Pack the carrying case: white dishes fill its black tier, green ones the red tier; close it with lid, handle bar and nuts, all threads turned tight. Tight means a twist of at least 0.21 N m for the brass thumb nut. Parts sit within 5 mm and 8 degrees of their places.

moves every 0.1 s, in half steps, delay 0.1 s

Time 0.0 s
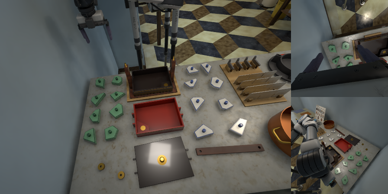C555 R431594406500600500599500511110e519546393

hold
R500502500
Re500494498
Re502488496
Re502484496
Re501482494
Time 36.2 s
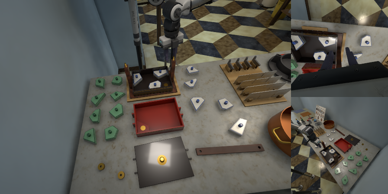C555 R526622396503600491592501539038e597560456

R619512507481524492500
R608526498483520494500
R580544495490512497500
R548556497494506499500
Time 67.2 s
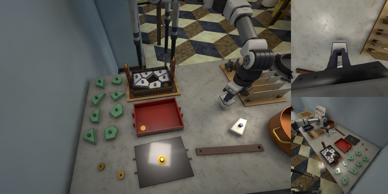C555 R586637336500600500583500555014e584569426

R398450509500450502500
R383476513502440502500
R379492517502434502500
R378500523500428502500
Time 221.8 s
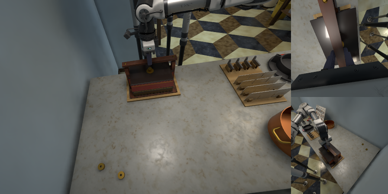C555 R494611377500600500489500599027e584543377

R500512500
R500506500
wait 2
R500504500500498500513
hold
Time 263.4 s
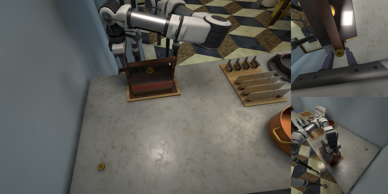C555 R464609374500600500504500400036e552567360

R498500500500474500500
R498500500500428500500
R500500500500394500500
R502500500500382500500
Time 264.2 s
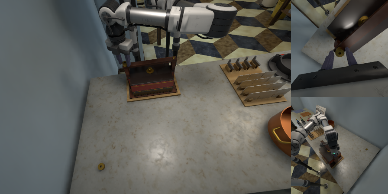C555 R464609374500600499595500469036e553558362

R500500500500382500500
R500500500500382500500
R500500500500380502500
R500500500500380502500
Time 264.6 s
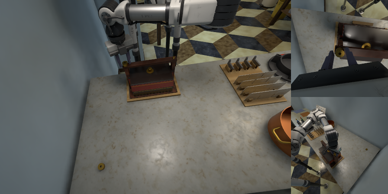C555 R464609374501600500584499554036e553550363

R500500500500382500500
R500500500500382500500
R500500500500380500500
R500500500500380502500e503490506
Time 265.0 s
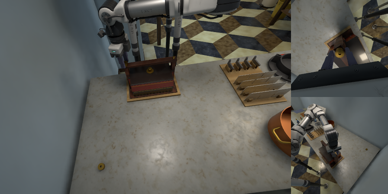C555 R464609374501600500513500599036e553542366

R500498500500380502500e502498504
R500500500500380502500e500496504
R500500500500382500500e500498500
R500500500500382500500e498494502
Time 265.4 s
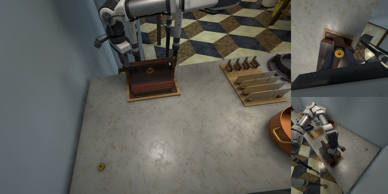C555 R464609374500600500431500573036e553539367

R500500500500380500500e500504498
R500500500500380500500e500496502
R500500500500382500500e500506498
R500500500500380500500e500500500
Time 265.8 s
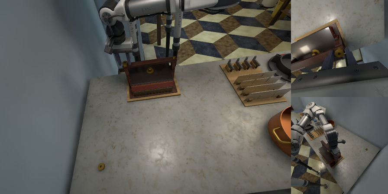C555 R464609374500600500400500494036e553539367

R498500500500380500500
R500500500500380500500e500492502
R500500500500408500464e502508498
R500500500500454500500
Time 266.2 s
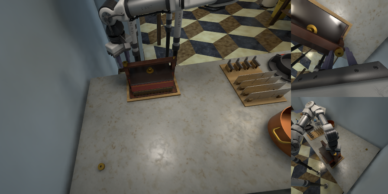C555 R464609374500600500440500420036e553537367

hold
hold
hold
hold
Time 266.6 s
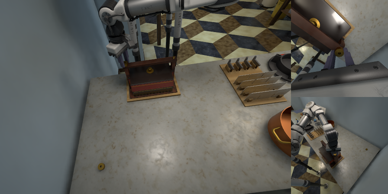C555 R464609374500600500449500414027e553538367

R500500500500526500500
R500500500500572500500
R500500498500608500500e504546485
R500500498500618500500
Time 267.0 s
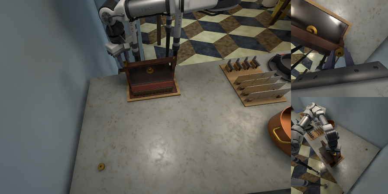C555 R464609374501600500423500436027e553540367

R498500498500620502500
R498500498500620502500
R498500498500620500500
R498500498500620500500e497542488
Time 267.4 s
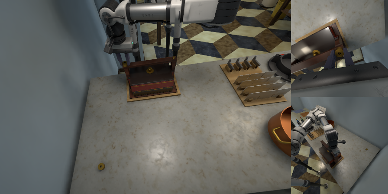C555 R464609374500600500402500519025e554549364

R498500498500620500500
R498500498500618500500
R498500498500618500500
R498500498500620500500
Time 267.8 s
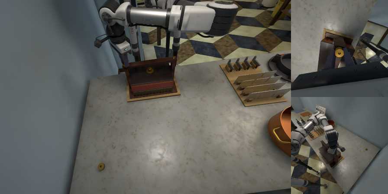C555 R464609374501600500451500587025e553557362

R498500498500620500500
R498500498500620500500e496512497
R496500500500620500500e496496498
R498500500500620500500
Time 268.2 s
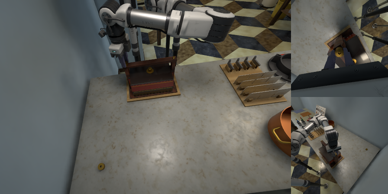C555 R464609374501600500537499593025e553562361

R498500500500620500500e498510498
R498500500500620500500e500486502
R498500500500620500500
R498500500500620500500
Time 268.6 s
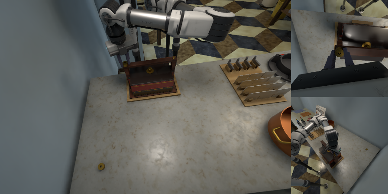C555 R464609374500600500595500531025e553562361

R498500500498620500500e498496500
R498500500498620500500e500486502
R498500500498620500500
R498500500500620500500
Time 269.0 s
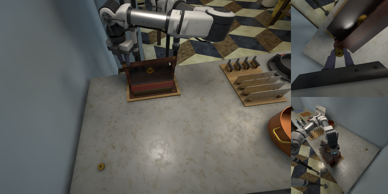C555 R464609374500600500584500446025e553562361

R498500500500620500500
R498500500498620500500
R498500500498594500500
R500500500498546500500
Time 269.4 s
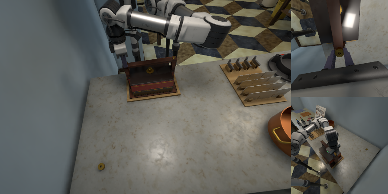C555 R464609374500600500514500401025e552567360

hold
hold
R500500498498500500511
hold
hold
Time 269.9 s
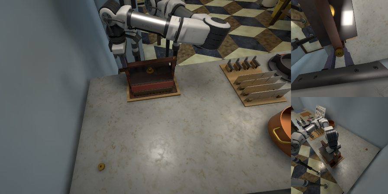C555 R464609374500600500503500400025e552568360

hold
R500500500500492500500
R500500502500452500500
R500500502500408500500
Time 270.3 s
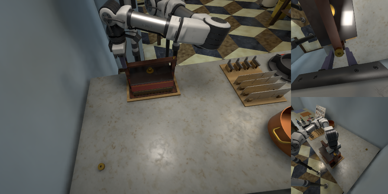C555 R464609374500600500509500400036e552568360

R500500500500386500500
R500500500500382500500
R500500500500380500500
R500500500500380502500
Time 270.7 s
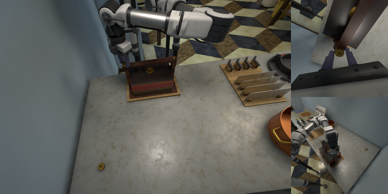C555 R464609374501600500579499439036e552562361

R500500500500382502500
R500500500500382502500
R500500500502382500500e503472506
R500500500502382500500
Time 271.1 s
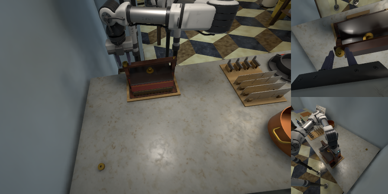C555 R464609374500600499598500522036e553555362

R500500500500380500500
R500500500500380502500
R500500502500382502500
R500500500500382500500
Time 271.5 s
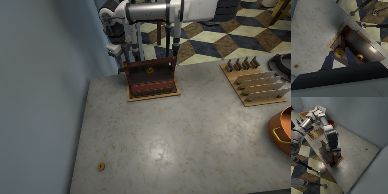C555 R464609374500600500546500589036e554548364

R500500500500382500500e497464510
R500500500500382500500
R500500500500380502500e501488506
R500500500500380500500e502502500
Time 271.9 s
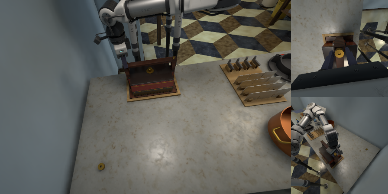C555 R464609374501600500461500592036e553540367

R498500500500382500500
R498500500500382500500e500498500
R500498500500382500500e502498502
R502500500500382500500e504510498
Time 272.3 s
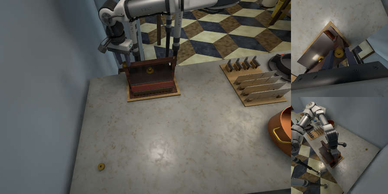C555 R464609374500600501404500529036e553539367

R500500500500380500500e500500500
R498500500500388500464e500498500
R500500500500430500500
R500500500500474500500e500506498
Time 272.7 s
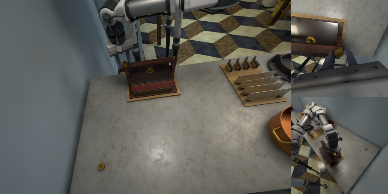C555 R464609374500600501413500451035e553539367

hold
R498500498498508500500
R498500498498548500500
R498500498500590500500
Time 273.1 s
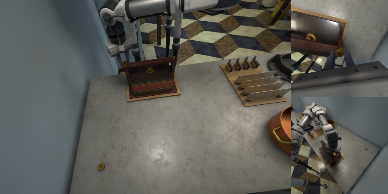C555 R464609374500600500413500451027e553539367

R498500498500610500500
R498500498500614500500
R498500498500616500500e503542488
R498500498500616500500
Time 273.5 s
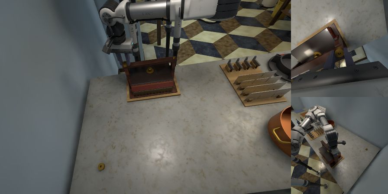C555 R464609374500600500404500527027e554546365

R498500498500616500500
R498500498500616500500
R496500498500616500500
R496500498500616500500e493540489
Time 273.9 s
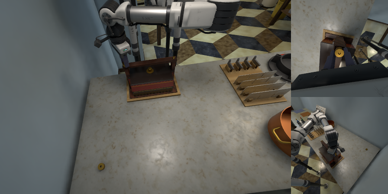C555 R465609374501600500456500590027e554554363

R496500498500616502500
R496500498500616502500
R496500500500616502500
R496500500500616500500
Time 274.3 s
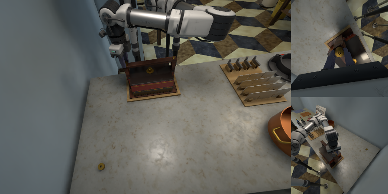C555 R465609374501600500536500593027e553561361

R496500500500618500500e500494500
R498500500500618500500
R500500498500614500500
R500500498500614500500e500502500
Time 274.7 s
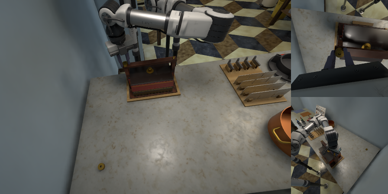C555 R464609374501600500594499535026e552562361

R498500498500616500500e502484502
R498500500500616500500
R498500498500616500500
R498500498500608500500e502490502
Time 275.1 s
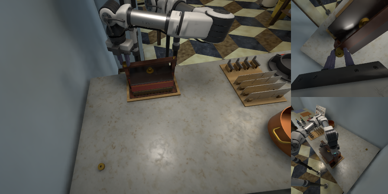C555 R464609374500600500589500454026e553562361

R498500500500570500500e507470505
R500500502
hold
hold
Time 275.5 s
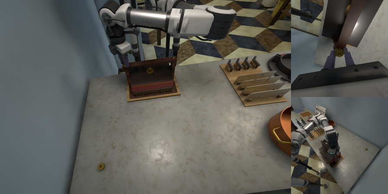C555 R464609374500600500563500422027e553560361

R500500502500530500500
R500500502500556500500
R500500500500544500500
hold
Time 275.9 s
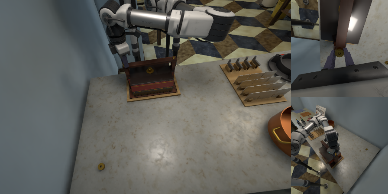C555 R464609374500600500542500409026e553561361

hold
hold
R500500500500530500500
R500500500500554500500
